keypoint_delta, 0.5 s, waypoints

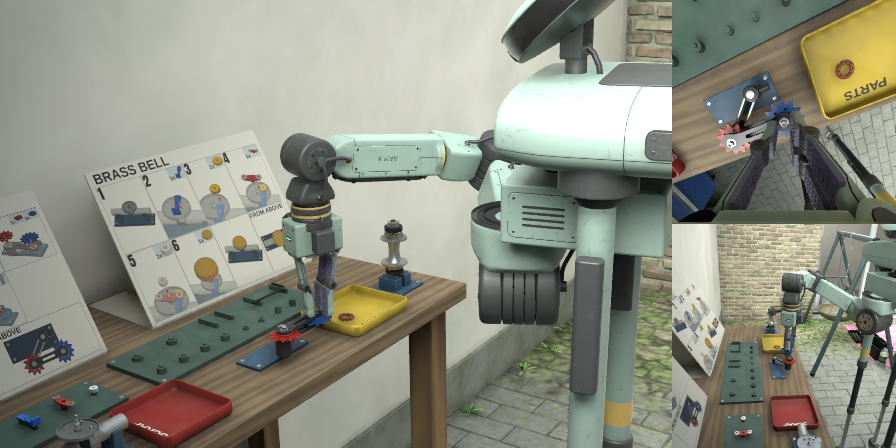R -59 595 1449, 0 100 0, 87 0 49, 15. Camera 675, -1 30 95, 100 4 0

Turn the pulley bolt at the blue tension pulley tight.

R503499506536501483465501519
